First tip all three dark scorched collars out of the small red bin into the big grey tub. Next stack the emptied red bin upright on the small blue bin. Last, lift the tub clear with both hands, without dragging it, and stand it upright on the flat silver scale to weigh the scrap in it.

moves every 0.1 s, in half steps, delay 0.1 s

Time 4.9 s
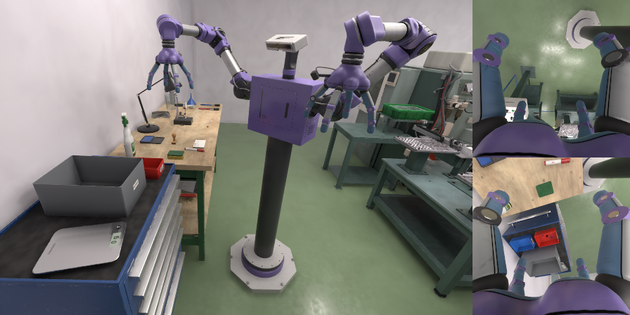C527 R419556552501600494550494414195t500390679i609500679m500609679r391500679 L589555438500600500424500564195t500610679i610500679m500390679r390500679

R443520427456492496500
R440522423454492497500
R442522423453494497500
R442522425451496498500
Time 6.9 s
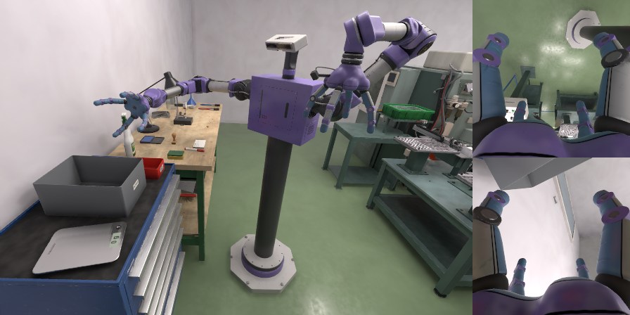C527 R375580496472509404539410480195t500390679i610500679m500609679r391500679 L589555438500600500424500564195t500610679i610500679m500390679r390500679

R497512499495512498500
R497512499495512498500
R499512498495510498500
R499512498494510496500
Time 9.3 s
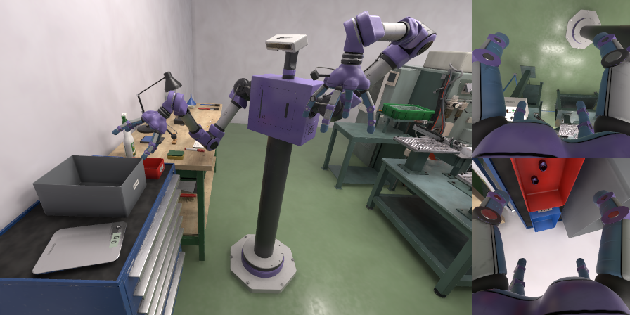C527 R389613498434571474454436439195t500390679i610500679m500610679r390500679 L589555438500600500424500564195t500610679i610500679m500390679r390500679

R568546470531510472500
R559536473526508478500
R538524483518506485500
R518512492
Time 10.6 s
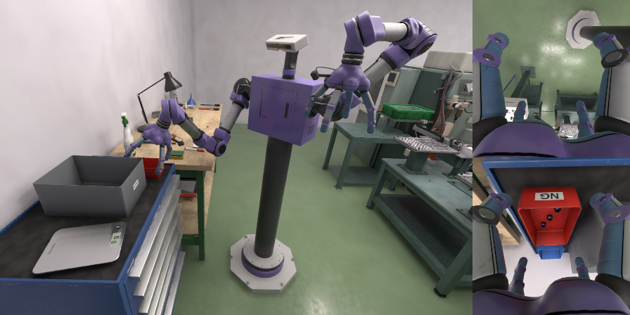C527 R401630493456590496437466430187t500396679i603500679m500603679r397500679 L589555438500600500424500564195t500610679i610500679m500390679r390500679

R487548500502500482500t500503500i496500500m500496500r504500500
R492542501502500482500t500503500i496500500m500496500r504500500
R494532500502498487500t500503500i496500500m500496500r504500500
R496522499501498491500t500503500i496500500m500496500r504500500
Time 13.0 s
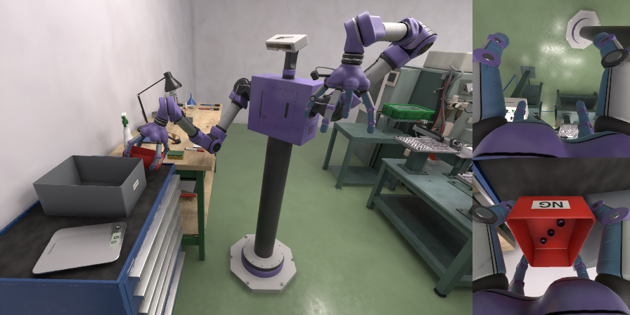C527 R398626492456588482437455437154t500411679i584503679m502585680r414498679 L589555438500600500424500564195t500610679i610500679m500390679r390500679

R496398482467508497500
R496408476467508490500
R495422468468508481500i475490499m494477500r524508500
R494436458471508476500
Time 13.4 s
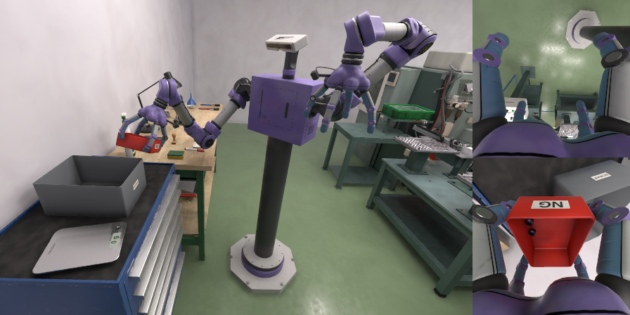C527 R397605487458583464431445453154t500411679i584502679m502585680r414498679 L589555438500600500424500564195t500610679i610500679m500390679r390500679

R492444452473506476500
R494448445472506474500
R491450442472508474500i475488499r524509500
R491454437474508473500
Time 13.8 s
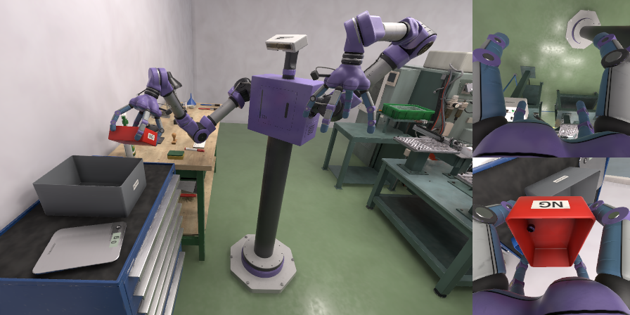C527 R396593476471581450419451468154t500411679i584502679m502585680r414498679 L589555438500600500424500564195t500610679i610500679m500390679r390500679

R490456436476506472500i476488499m493477500
R489462438476506472500
R487470439475506471500
R487480439475506471500t501516501i476487499m492477500r524510500
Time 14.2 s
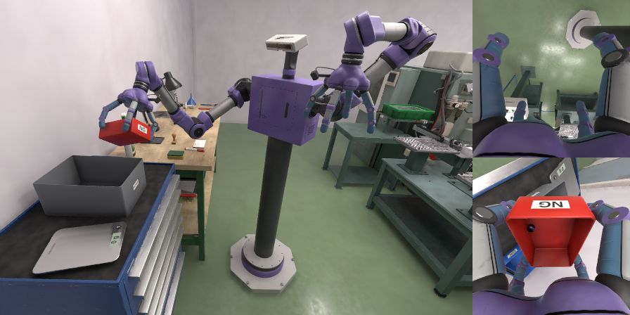C527 R395585463485577438409465479155t500411679i584502679m502585680r414498679 L589555438500600500424500564195t500610679i610500679m500390679r390500679

R485490439475506471500
R485498444476506472500
R484502446476506472500t501516501i476486499r524511500
R483504451476508472500
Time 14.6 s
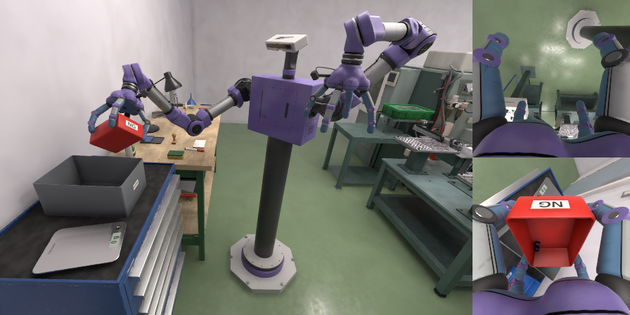C527 R392582450498567426402483488155t500411679i584502679m502585680r414498679 L589555438500600500424500564195t500610679i610500679m500390679r390500679

R482506460479508476500
R485506474483506482500t501516501i476485499m491477500
R492504488
R497502497
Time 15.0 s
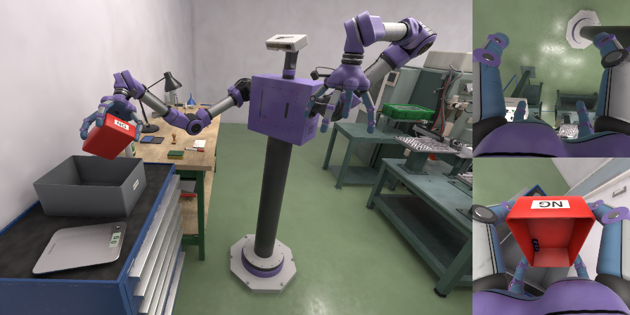C527 R390582442504557418400498493155t500411679i584501679m503585680r415498680 L589555438500600500424500564195t500610679i610500679m500390679r390500679

Rt501516501m490477499r524512499
hold
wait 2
R494502489490504491500
R486504479483506482500t501516501m489477499r524513499
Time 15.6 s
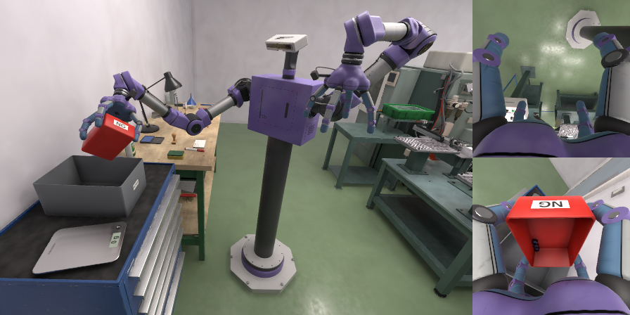C527 R389583442504557418400498494155t500411679i584501679m503585680r415498679 L589555438500600500424500564195t500610679i610500679m500390679r390500679

R480508477479508476500t501516501m488477499
R480506479476510474500t501516501
R481506488474510475500t501516501
R479506495474512475500t501516501
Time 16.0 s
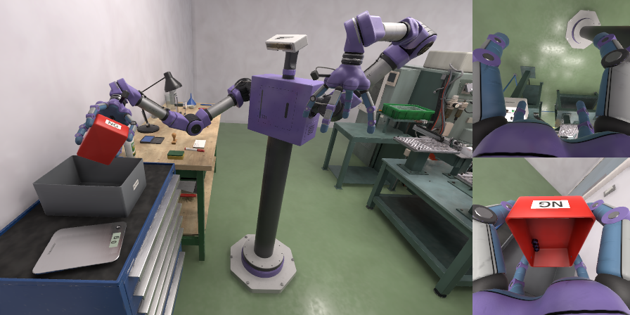C527 R386583437507544411401513498155t500411679i584501679m503585680r415498679 L589555438500600500424500564195t500610679i610500679m500390679r390500679

R477508502475512477500t501516501r524514499
R480508505473512478500t502516501m487477499
R482508508473514478500t502516501
R483508512473514478500t502516501
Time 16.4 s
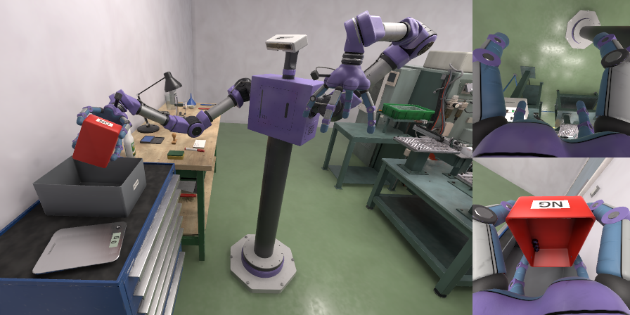C527 R382584437506526404405530502155t500411679i584501679m503585680r415499679 L589555438500600500424500564195t500610679i610500679m500390679r390500679

R484508514472514480500t502516501
R486510515472514480500t502516501
R487508517472516480500t502516501m486477499
R487508517472516480500t502516501r524515499
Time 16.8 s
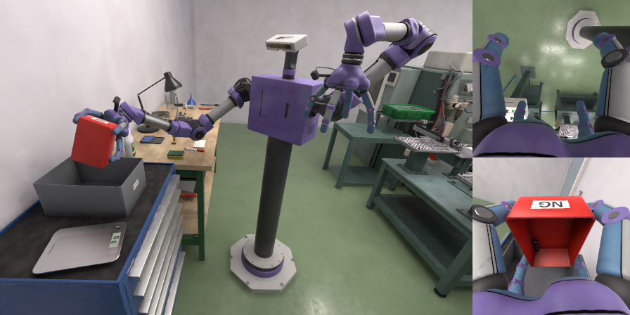C527 R378585439499507400411546504155t500411679i584501679m502585680r414499679 L589555438500600500424500564195t500610679i610500679m500390679r390500679

R489510517471516483500t502516501
R489510517471516484500t502516501
R491510518471518484500t502516501
R492510520471518484500t502516501m485477499
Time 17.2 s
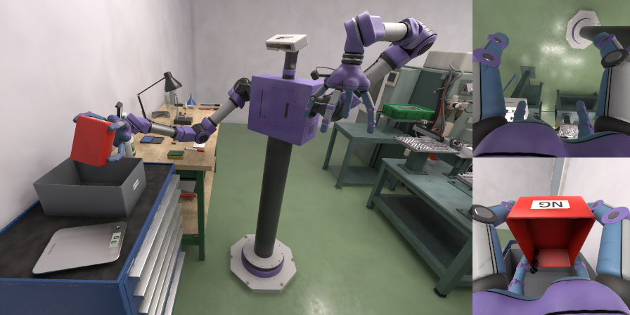C527 R375586443487488402419558503155t500411679i584501679m502585679r414499679 L589555438500600500424500564195t500610679i610500679m500390679r390500679

R496510518472516486500t502516501
R494508515475516488500t502516501
R496506508485510493500t502516501
R499502503t502516501
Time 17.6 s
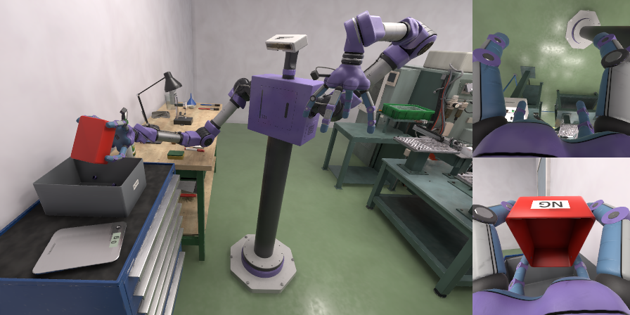C527 R373588447473472408426567501155t500411679i584501679m502585679r414499679 L589555438500600500424500564195t500610679i610500679m500390679r390500679

Rt502516501
Rt502516501m484477499
Rt502516501
Rt502516501
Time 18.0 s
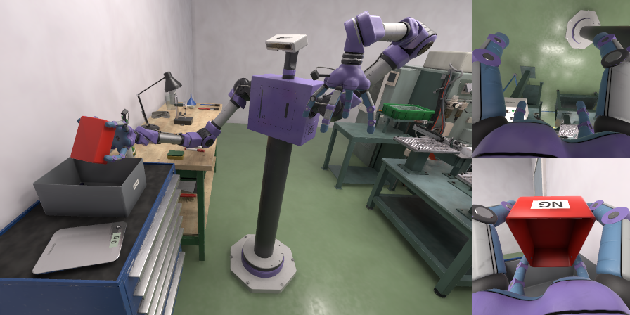C527 R373588447472470409426568500155t500411679i584501679m502585679r414499679 L589555438500600500424500564195t500610679i610500679m500390679r390500679

Rt502516501
R504496494506496504500t502516501
R509492489515490512500t502516501
R511488483526486521500t502516501
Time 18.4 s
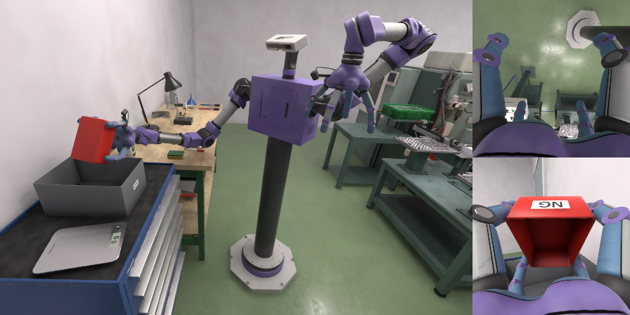C527 R373588447473471408426567501155t500411679i584502679m502585679r414499679 L589555438500600500424500564195t500610679i610500679m500390679r390500679

R512486479534482524500t502516501
R516486478536480526500t502516501
R517486477537478527500t502516501
R518486479537478527500t502516501
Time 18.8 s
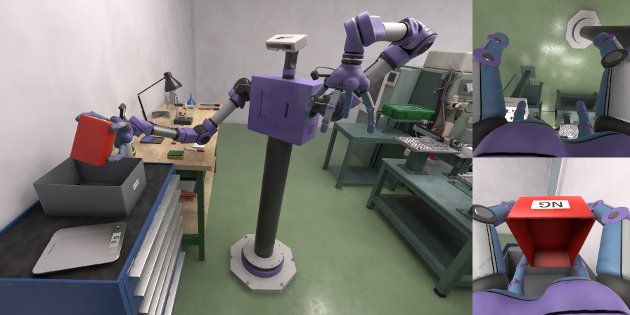C527 R377586443488488402415553504155t500411679i584502679m502585680r414499679 L589555438500600500424500564195t500610679i610500679m500390679r390500679

R516484480539480527500t502516501
R517484481539480527500t502516501
R518484483537480527500t502516501
R514484491536480526500t502516501
